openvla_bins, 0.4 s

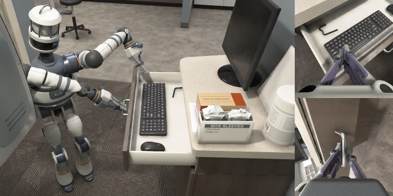R -130 53 1415, 78 40 48, -62 62 48, 9. L -21 -164 1554, 50 85 16, -61 48 -63, 0. Camera 949, 0 -80 -60

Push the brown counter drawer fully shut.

178 129 127 128 128 128 0 128 128 128 128 128 128 0
